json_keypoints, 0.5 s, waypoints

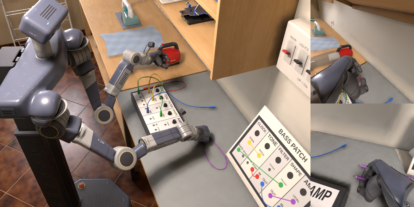R 637 84 846, -13 47 -87, 96 28 0, 0, tips 18 35 105, 19 56 107, 6 43 72, -10 40 64, -21 39 58. L 504 366 1072, 78 -6 -62, -8 -100 0, 9, tips 18 -30 106, 18 -64 107, 6 -43 74, -10 -40 66, -21 -39 59. Base. Camera 490 -1014 2053, -4 74 -67, 100 2 -3
{"right": {"points": [652.7, 27.5, 950.6, 627.3, 80.8, 845.6, 646.5, 86.4, 845.7], "thumb": [18.2, 35.2, 105.5], "index": [18.7, 56.1, 106.7], "middle": [6.4, 43.4, 72.3], "ring": [-9.5, 40.5, 64.1], "little": [-21.3, 39.0, 58.1]}, "left": {"points": [409.5, 373.8, 1146.2, 502.4, 351.6, 1072.1, 504.8, 380.4, 1072.1], "thumb": [17.6, -29.9, 106.4], "index": [17.6, -64.1, 107.4], "middle": [6.5, -43.5, 73.9], "ring": [-9.8, -40.3, 66.0], "little": [-21.5, -38.7, 59.5]}, "base": [0.0, 0.0, 0.000]}

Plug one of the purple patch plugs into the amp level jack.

{"right": {"points": [652.5, 27.6, 949.8, 626.9, 80.8, 844.9, 646.3, 86.4, 844.9], "thumb": [21.2, 57.2, 91.5], "index": [23.5, 36.2, 93.0], "middle": [6.5, 43.5, 66.7], "ring": [-10.4, 40.5, 58.5], "little": [-20.7, 39.7, 53.6]}, "left": {"points": [409.7, 374.0, 1146.1, 502.6, 351.7, 1072.0, 505.0, 380.7, 1072.0], "thumb": [17.7, -30.2, 106.1], "index": [17.3, -63.8, 107.2], "middle": [6.4, -43.6, 74.1], "ring": [-9.8, -39.9, 65.5], "little": [-21.3, -38.6, 59.5]}, "base": [0.1, 0.0, 0.000]}
